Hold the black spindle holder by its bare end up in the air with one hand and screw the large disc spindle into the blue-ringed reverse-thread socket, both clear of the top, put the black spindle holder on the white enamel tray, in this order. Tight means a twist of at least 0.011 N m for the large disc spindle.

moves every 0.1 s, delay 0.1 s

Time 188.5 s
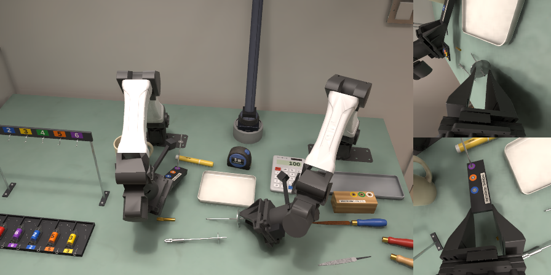C539 R471713454518589542591501459040 L523717426422560516559580488022

hold
hold
L503511501500499496500
hold
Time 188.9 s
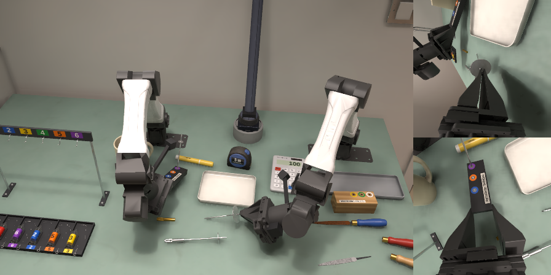C539 R471713454518589542591501459040 L521713427418553520552585488003

L506517501
L507518501
L508511501
L508499501
L507486501
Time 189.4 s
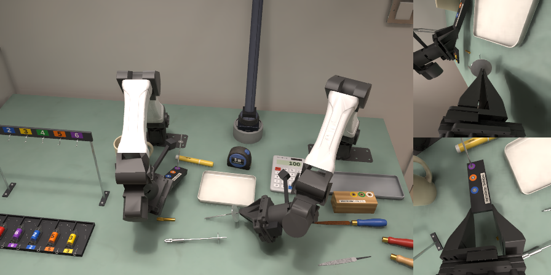C539 R471713454518589542591501459040 L521711427418553520552585488002

L506473499
L505462497
L504454497
L503456497
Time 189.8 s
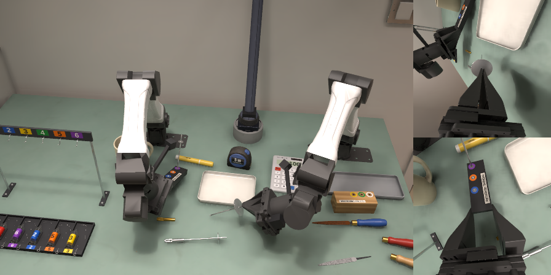C539 R471713454518589542591501459040 L523703428421558520558581491002

L504462497
L504473496
L504484497
L503491497
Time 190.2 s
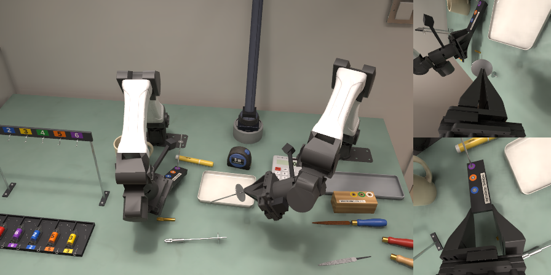C539 R471713454518589542591501459040 L524692427421558520558581490002

hold
hold
R500493505501500501490 L505486500490508499500
R501491505501501501500 L508481503483517499500
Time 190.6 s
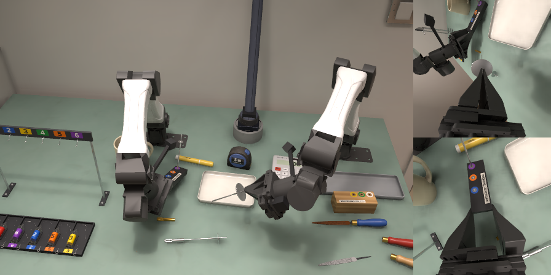C539 R471713454518589542591501458040 L524692428422559520558580489002

R506480503499504501500 L510476505477526499500
R514468500497509500500 L510479510475531497500
R526458495495516498500 L510482513475533496500
R538456491494521497500 L512482514475534495500
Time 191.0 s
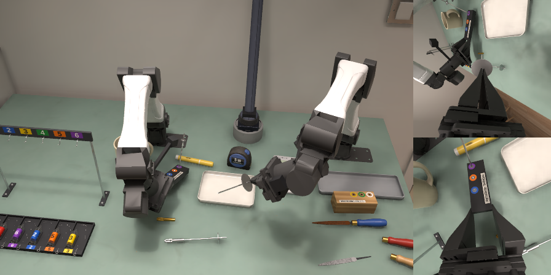C539 R475706452522591536586500449039 L529681431433569526544566439002

R548462488497524497500 L512481513472532497500
R555471487501525497500 L511480512470531499500
R557478484500526497500 L511478512468530499500
R556481482497526496500 L512472511466530500500
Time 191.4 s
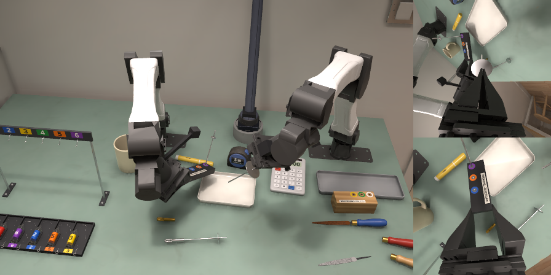C539 R491698447532591527568498426039 L532677434445580525517540410002

R551481483495525496500 L513467512465531501500
R546483487496522496500 L514468514466531499500
R538485491497518496500 L514473515468532496500
R532486494498514496500 L514477514469533494500
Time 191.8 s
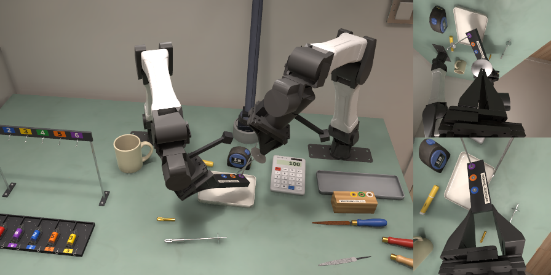C539 R511694439539592508538492408039 L537665438453588505471489405002

R521488498498508496500 L514477513470533492500
L514477513471532492500
L511480514473533491500
L507487514476533489500
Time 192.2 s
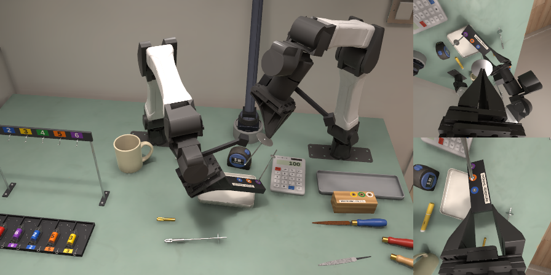C539 R515693438540591505531492405039 L540657442460591489432462437002

L498501515479531488500
L491514515482528489500
L486519513484524492500
L486514508486519497500
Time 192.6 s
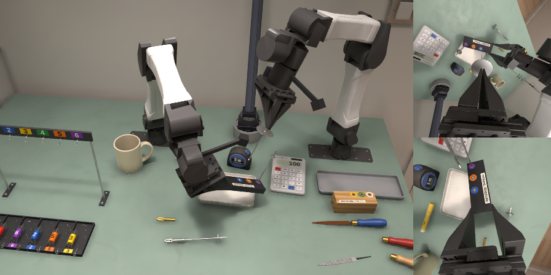C539 R515693438540591505531492405039 L537662448468593481409464478002

L491507505490512500500
L496500502
hold
hold
